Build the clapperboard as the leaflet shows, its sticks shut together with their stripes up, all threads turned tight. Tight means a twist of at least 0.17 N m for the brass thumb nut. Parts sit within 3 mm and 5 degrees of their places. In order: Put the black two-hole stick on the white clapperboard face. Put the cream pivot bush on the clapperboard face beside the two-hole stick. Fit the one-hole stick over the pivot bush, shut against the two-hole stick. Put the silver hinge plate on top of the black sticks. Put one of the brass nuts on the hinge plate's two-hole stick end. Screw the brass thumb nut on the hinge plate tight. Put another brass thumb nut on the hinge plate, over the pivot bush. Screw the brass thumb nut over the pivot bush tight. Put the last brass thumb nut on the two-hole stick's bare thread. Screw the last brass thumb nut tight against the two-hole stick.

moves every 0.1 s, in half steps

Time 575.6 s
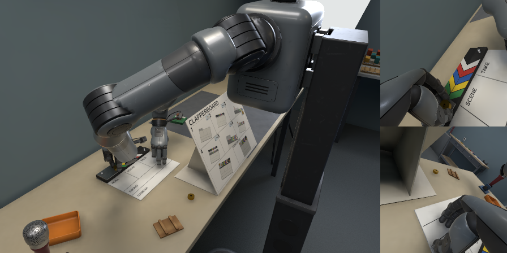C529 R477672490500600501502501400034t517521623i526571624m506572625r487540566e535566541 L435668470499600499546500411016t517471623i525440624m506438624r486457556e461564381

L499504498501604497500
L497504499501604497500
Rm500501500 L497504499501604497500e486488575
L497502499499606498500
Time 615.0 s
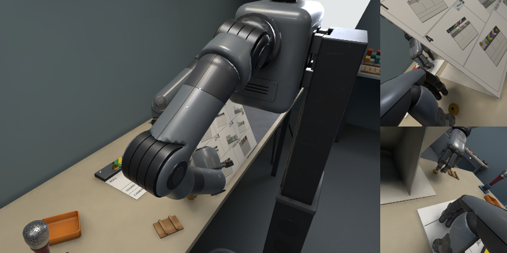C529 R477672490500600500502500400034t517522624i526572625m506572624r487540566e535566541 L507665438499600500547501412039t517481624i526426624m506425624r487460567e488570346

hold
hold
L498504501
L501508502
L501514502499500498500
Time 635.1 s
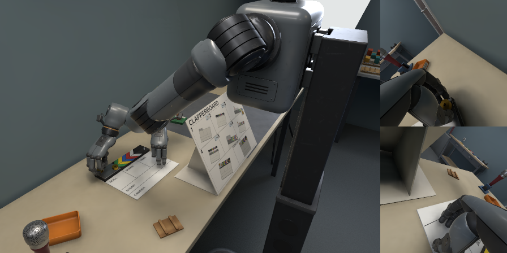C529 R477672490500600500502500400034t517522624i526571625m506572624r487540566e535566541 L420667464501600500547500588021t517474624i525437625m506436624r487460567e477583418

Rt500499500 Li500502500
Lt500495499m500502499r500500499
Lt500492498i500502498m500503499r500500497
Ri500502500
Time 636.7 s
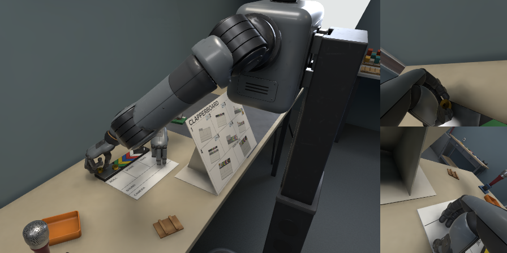C529 R477672490500600500502500400034t517521623i526572624m506572624r487540566e535567541 L420667465500600500598500522016t517471623i525438624m506438624r487458557e471581395

L500504500501614497500t501485496m500507497
L500504500502614499500e472446433
L500504500502614499500
Ri500499500 L500504500501614497500
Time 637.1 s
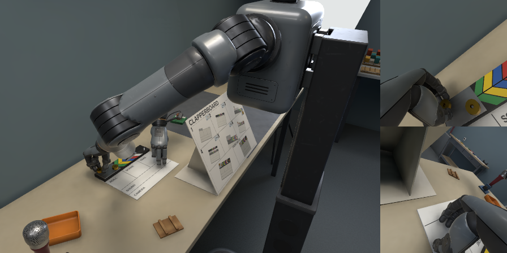C529 R477672490500600501502501400034t517522624i526573624m506572624r487540566e535566541 L420667465500600499581500441016t517470623i525438624m506438624r486458556e464570381

L500504500502614496500
L500504500502614496500
L499504498503614498500e464448570
Rt501499500 L499504498502612499500
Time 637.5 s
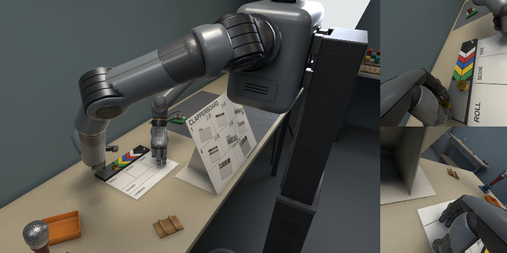C529 R477672490500600501502501400034t517522624i526572625m506572624r487540566e534566541 L421667465499600501509501400016t517470623i525438624m506438624r486458556e457558387

L499504498499608498500
L497504499499588498500
L498502501499562498500
L498502501499532498500
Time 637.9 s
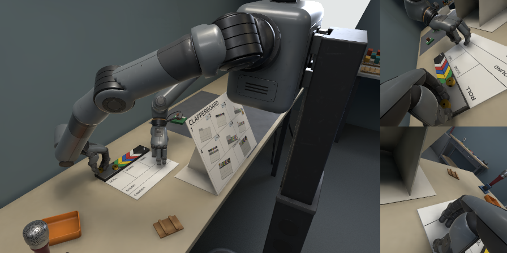C529 R477672490500600500502500400034t517522623i526572625m506572624r487540566e535566541 L421667464500600500453500412016t517470623i525439624m506438624r486458556e458562404

Rt501499501
hold
hold
L499502503t501493498i500504499m500504499
L499500503500494500500t501500500i500501500m500501500
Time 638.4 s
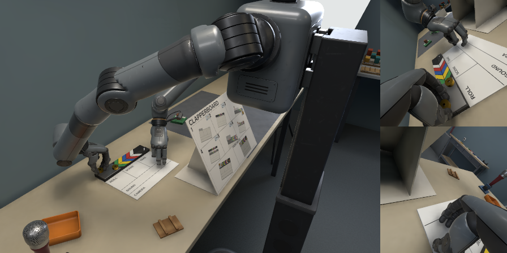C529 R477672490500600501502501400033t517522624i526572624m506572624r487540566e534566541 L421667464500600500452500412016t517470623i525438624m506437624r486458556e459563405

L498498501500482500500t500501500i500499500m500499500
L498498501500470500500t500501500i500498500m500498500
L498498504498450501500t500502500i500497500m500498500
L496496505498428501500t500503500i500497500m500498500
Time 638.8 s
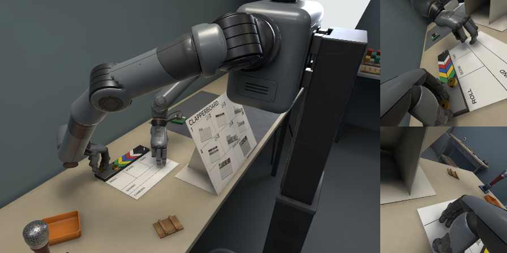C529 R477672490500600501502501400033t517522624i526572624m506572624r487540566e534566541 L421667464500600500472500404020t517472623i525437624m506434624r486458556e456559399

Rt500498500 L496496505500406500500t500506500i501492500m500494500r500501504
L496500505501392502500m500493499r500502506
L494500506499386503500m500495500r500502508
L492496503498384501500e542562443
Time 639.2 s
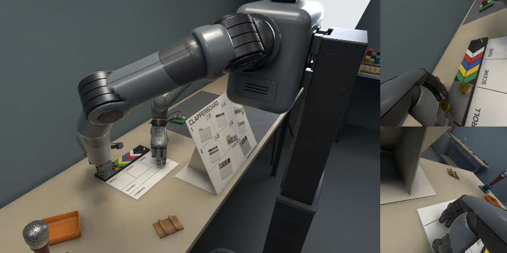C529 R477672490500600501502501400034t517521623i526571624m506572624r487540566e534566541 L421667465501600500544499410033t517478623i526429624m506428624r487459562e459560382

L492496503498384501500i500499500r500500504e542566476
Ri500501500 L490498504499384503500r500500503e534564509
L493500504499382503500e530560536
L494500501498382504500e527556558
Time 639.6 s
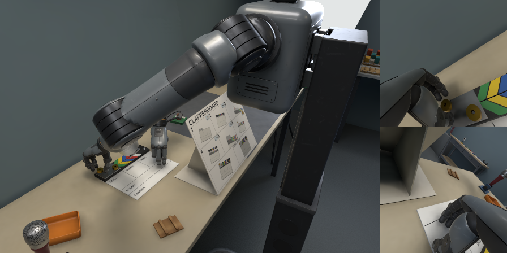C529 R477672490500600501502501400034t517521623i526571624m506572624r487540566e534566541 L420667465501600500597499474034t517478623i526428624m506428624r487460566e466573382

Ri500501501 L496500500498384504500
Rt500499501i500501501 L497500502498384501500
L496500500498384501500e530532608
L497502499497386502500
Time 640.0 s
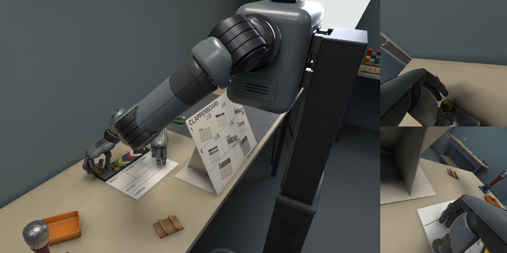C529 R477672490500600500502500400034t517522624i526571625m506572624r487540566e535566541 L419667465501600501584499555034t517478623i526428624m506428624r487460567e472583400

Ri500502500 L500502500497408502500
L503502501497436499500
L500500500497466499500
hold
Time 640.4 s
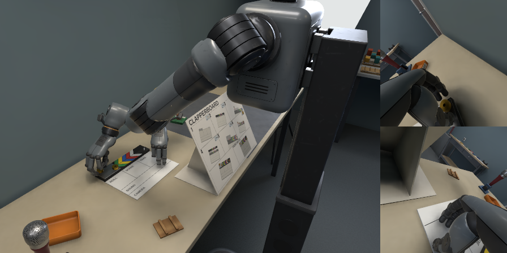C529 R477672490500600500502500400033t517522624i526572625m506572624r487540566e535566541 L420667465501600500548500588034t517478623i526428624m506428624r487460567e477583417

Rt500498500 L499502498500498500500
hold
hold
Lt500498500i500502500m500503500
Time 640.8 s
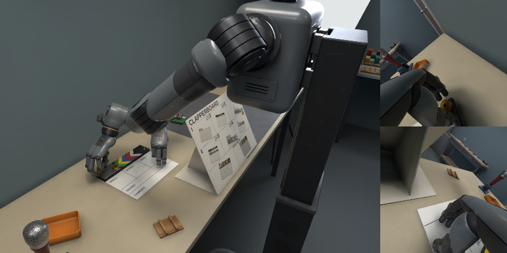C529 R477672490500600500502500400034t517522624i526572625m506572624r487540566e535566541 L420667464501600500547500588034t517478623i526428624m506428624r487460567e477583417

Lt500496500i500504500m500505500
hold
Lt500496500i500504500m500505500
Lt500497500i500504500m500505500
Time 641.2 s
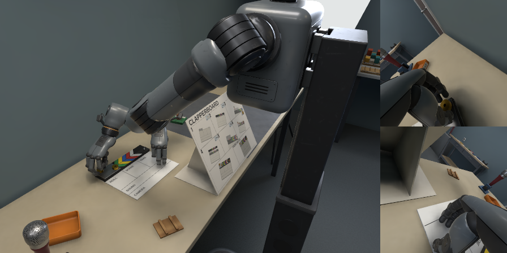C529 R477672490500600500502500400034t517522623i526572625m506572624r487540566e535566541 L420667464501600500547500588026t517474623i525432624m506433624r487460567e477583417

Lt500497500i500504500m500505500
Lt500497500i500504500m500505500
Lt500501500i500504500m500505500
Li500504500m500500499
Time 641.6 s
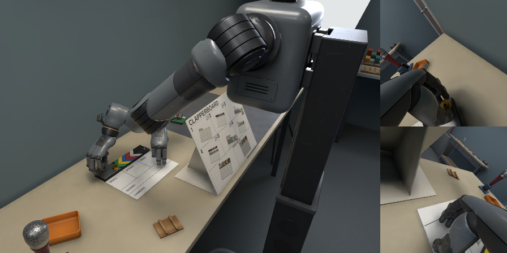C529 R477672490500600500502500400034t517522623i526572625m506572624r487540566e535566541 L420667464501600500547500588019t517473623i525437625m506437625r487460567e477583417

Li500505500m500499499
Li500503500
Lt501494499i500502499m500504499r500500499
Lt501490498i500503498m500506499r500500497
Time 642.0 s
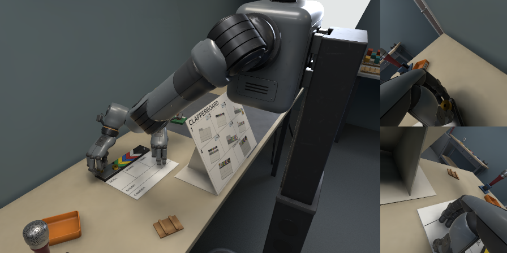C529 R477672490500600500502500400034t517522623i526572625m506572624r487540566e535566541 L420667464500600500547500588019t517474623i525439625m506437624r487460567e477583417

Lt501493499
Lt500493499i500504499r500500497
Lt500491498i500505499m500505498r500500497
L498504501m500506498r500500497
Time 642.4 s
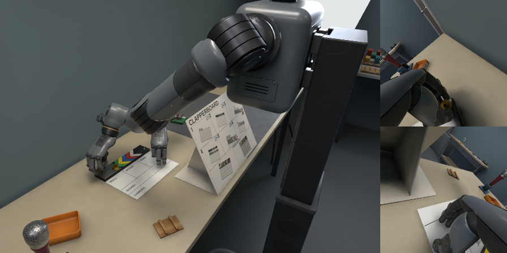C529 R477672490500600500502500400034t517522623i526572625m506572624r487540566e535566541 L420667464501600500547500588017t517472623i525439624m506438624r487460563e477583417

Lr500500497
L501504502500502500500t501490498r500500497
L501504502500514500500t501488497i500506498m500507497
L498504501500532500500t501487496m500508497r500499497
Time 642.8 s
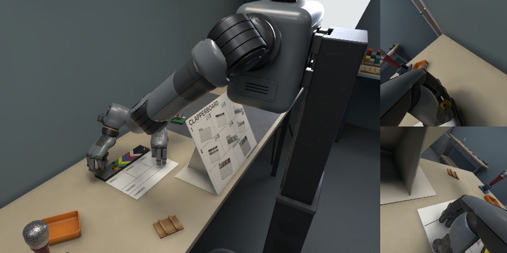C529 R477672490500600500502500400034t517522623i526572625m506572624r487540566e535566541 L420667464500600500550500586016t517471623i525439624m506438624r487460559e477583416

L500504500500552500500t501486496i499507498e482502438
L501504502500572500500
L498504501501592497500r500499499
L500504500501606497500e469474399
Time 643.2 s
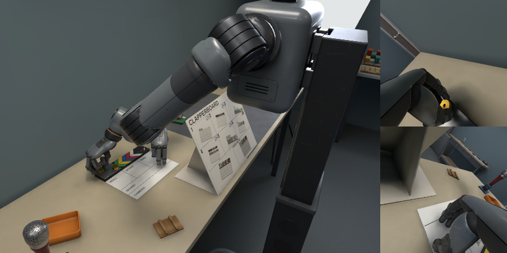C529 R477672490500600500502500400034t517522623i526572625m506572624r487540566e535566541 L419667465500600500586500551016t517471623i525439624m506439624r487459557e473583400

L500504500502612499500
L500506500502614499500e471452417
L502506499501614497500
L502506499501614497500e472444452
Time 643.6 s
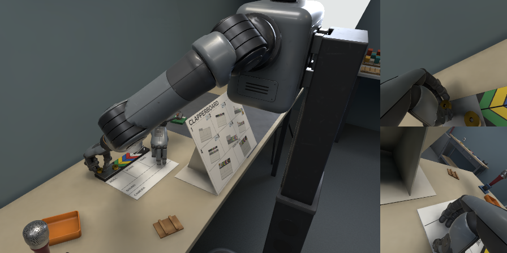C529 R477672490500600500502500400034t517522623i526572625m506572624r487540566e535566541 L420667465500600499595500470016t517471623i525440624m506439624r487458557e466573383

L502506499502616499500
L501506497501614497500
Rt500499501 L501506497501614497500
L501506497502614496500e465448569
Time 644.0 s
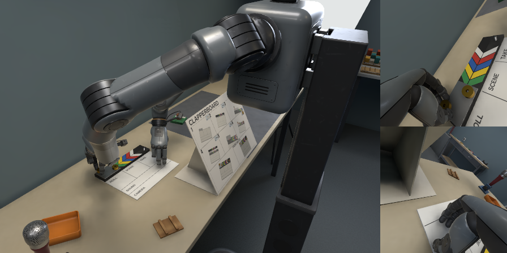C529 R477672490500600500502500400034t517521624i526572625m506572624r487540566e535567541 L420667465499600499540500408016t517471623i525440624m506439624r487458557e459560383

L500504496501614497500
Ri500501500 L498504497499610498500
L498504497499590498500
L498504497499562498500
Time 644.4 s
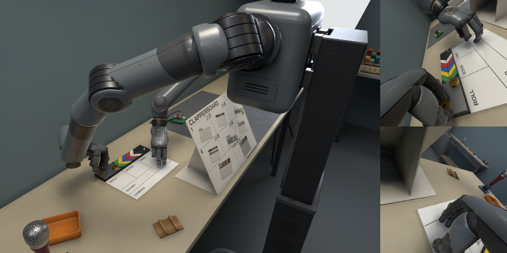C529 R477672490500600501502501400034t517522624i526573625m506572624r487540566e535566541 L421667465500600500465500406016t517471623i525440624m506439624r487458557e457560401

L499504498499532498500
L497504499499512498500
Ri500499500 L497504499
Rt501498500
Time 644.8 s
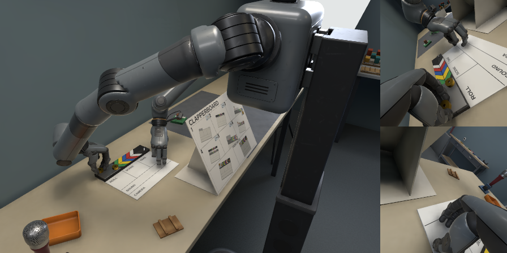C529 R477672490500600501502501400034t517522624i526573625m506572624r487540566e535566541 L421667465500600500451500413016t517471623i525440624m506439624r487458557e459564406

Lt500490497i500504498m500506497r500499500
Rt501498500 L498502501500496500500t500497499i500501499m500502499r500499500
L498500501500492500500t500501500i500499500m500499500r500501500
L498498501500484500500t500501500m500499500r500501500
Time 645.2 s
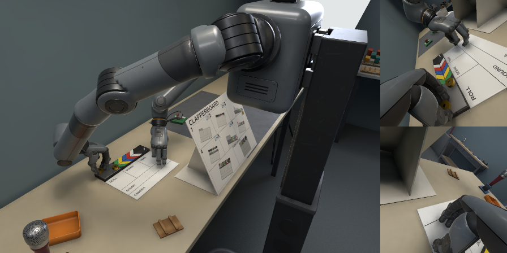C529 R477672490500600500502500400034t517521624i526572625m506572624r487540566e535566541 L421667465501600500454500411018t517473623i525439624m506438624r486457557e459563404

Ri500499499 L497498499498472501500t500502500i500498500m500498500
L498498501498450501500t500502500i500498500m500498500
Ri500499500 L497498502500430500500t500505500i501492500m500493500r500500502
L497498502500410500500t500505500i501491500m500491500r500501505
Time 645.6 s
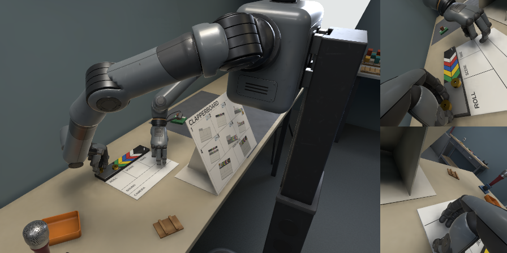C529 R477672490500600501502501400034t517522623i526571624m506572624r487540566e534566541 L420667465500600500487500401024t517475623i525436624m506434624r487458557e456557395

L499500503500396500500t500503500m500493500r500501505
L499500503499388503500m500497500r500501506
Ri500501500 L497502502499388503500r500501505
L496500500498386501500r500500504
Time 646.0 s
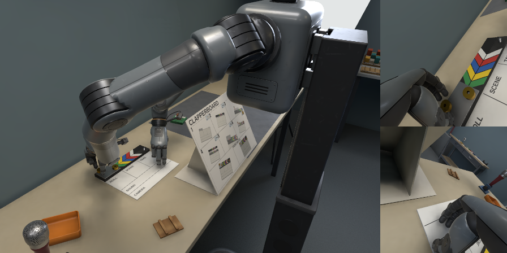C529 R477672490500600501502501400034t517521623i526571624m506572624r487540566e534566541 L420666465501600500562500422034t517478623i526428624m506428624r487460564e461564380

L496502500498384501500
L497502502499386503500r500500501e531560537
Rt500499500 L497504502498386504500r500500501
L497502502497386502500
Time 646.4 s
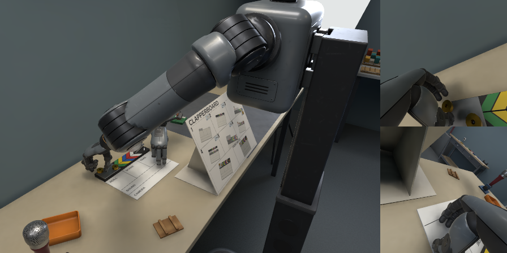C529 R477672490500600501502501400034t517521623i526572624m506572624r487540566e534566541 L419666465500600501600500495034t517478623i526428624m506428624r487460566e468576386

L499504503498386501500e529544595
Ri500501501 L499504503498386501500
L499504503498390501500
L503506501497410499500
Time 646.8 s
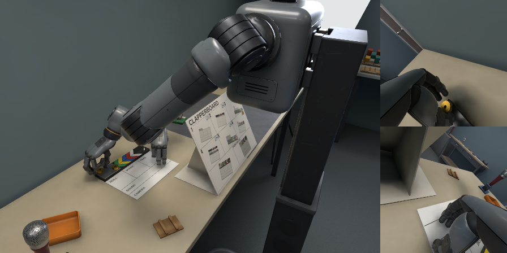C529 R477672490500600500502500400034t517521623i526571625m506572624r487540566e535566541 L419666465500600501570499571034t517478623i526428624m506428624r487460567e475584407

Rt500500501 L503504501497438499500
Ri500502500 L502504499498468501500
L500502500
hold
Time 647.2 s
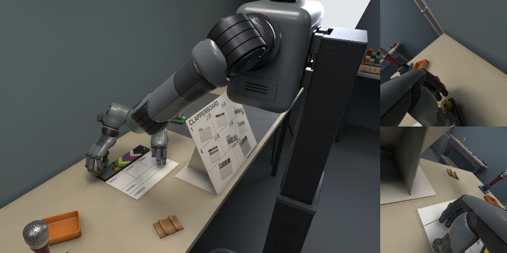C529 R477672490500600500502500400034t517522624i526572625m506572624r487540566e535566541 L420667464500600500547500588034t517478623i526428624m506428624r487460567e478584417

hold
L498504501t500498500i500502500m500503500
Lt500496500i500504500m500505500
L499504503
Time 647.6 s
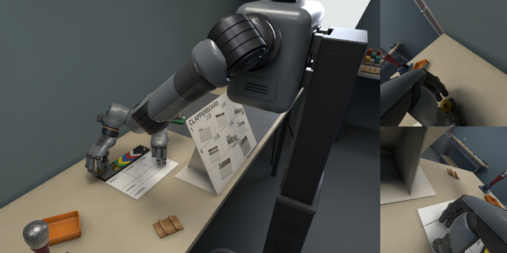C529 R477672490500600501502501400034t517522624i526573625m506572624r487540566e534566541 L420667464500600500547500588030t517477623i526430624m506430624r487460567e478584417

Lt500497500i500504500m500505500
Lt500497500i500504500m500505500
L497502499499502498500i500504500m500505500
Rt500498500 L497502499499514498500t500497500i500504500m500505500e491500482
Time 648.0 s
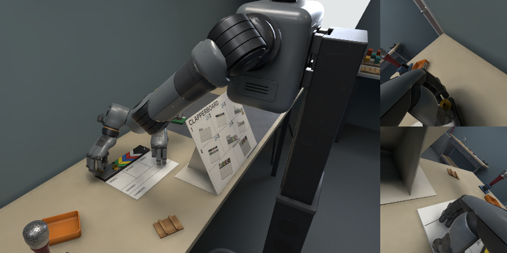C529 R477672490500600501502501400034t517522624i526573625m506572624r487540566e534566541 L420668464500600500548500588021t517473623i525435624m506436625r487460567e478584418

Ri500500501 L498502501500530500500t500497500i500504500m500505500
Ri500499500 L500502500500552500500t500502500i500504500m500500499
L500504500502572499500i500504500m500499499
L500504500502590499500t500496499i500501500m500503499e472486407
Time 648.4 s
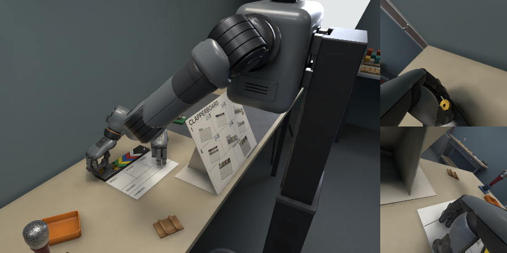C529 R477672490500600500502500400034t517521623i526572625m506572624r487540566e535567541 L419668464500600500576500565020t517474623i525438625m506437624r487460567e475584405

Ri500501500 L501502502502604499500t501488498i500502499m500506499r500500498
L501502502501612497500t501484497i500506498m500509498r500500497
L501502502501614497500t501485496i499507497m500508497e469452418
L501502502502614499500t500485496i499508497m500509496r500500497
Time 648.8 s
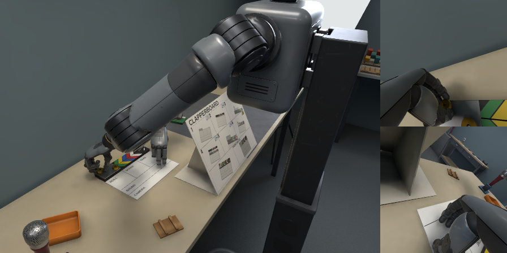C529 R477672490500600500502500400034t517521623i526572625m506572624r487540566e535566541 L420668465500600499599500490016t518471623i525438624m506439625r487460564e468577386

L500502500502614499500r500500497e472444452
Rt500500501 L500502500503612498500
L501502502502612496500r500500497
L501502502502614496500
